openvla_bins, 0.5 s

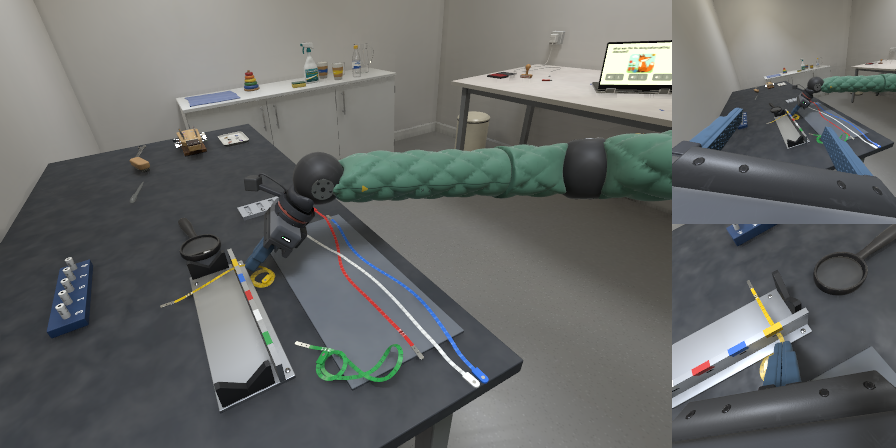R -156 73 664, -61 72 33, -15 -51 84, 0. L -100 123 115, -19 -44 88, 94 17 29, 110. Base. Camera 426, -8 -85 -52

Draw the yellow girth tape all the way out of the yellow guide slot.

139 115 129 128 128 128 0 128 128 128 128 128 128 255 128 128 128
